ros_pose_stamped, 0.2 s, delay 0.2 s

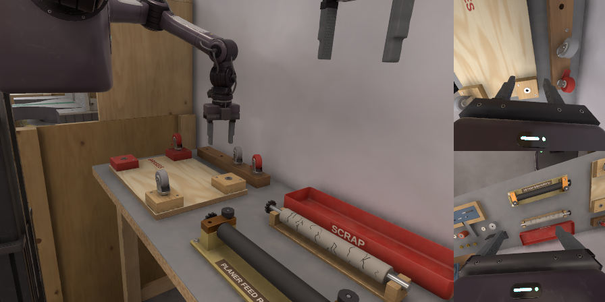R 436 -374 1294, 0 0 -100, 0 100 0, 110. L 485 190 1011, -1 0 -100, 100 -7 -1, 59. Base. Camera 78 -716 1285, 41 86 -30, 91 -42 3
right_pose: {position: {x: 0.4359, y: -0.3740, z: 1.2940}, orientation: {x: 0.001, y: -1.000, z: -0.001, w: 0.001}}
right_gripper: {position: 0.1100}
left_pose: {position: {x: 0.4847, y: 0.1904, z: 1.0112}, orientation: {x: -0.733, y: -0.680, z: 0.003, w: 0.003}}
left_gripper: {position: 0.0595}
base: {forward: 0.0000, left: 0.0000, turn_left: 0.000}

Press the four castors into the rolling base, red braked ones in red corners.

right_pose: {position: {x: 0.4359, y: -0.3742, z: 1.2939}, orientation: {x: 0.001, y: -1.000, z: -0.001, w: 0.001}}
left_pose: {position: {x: 0.5654, y: 0.2342, z: 1.0048}, orientation: {x: -0.763, y: -0.647, z: 0.002, w: 0.002}}
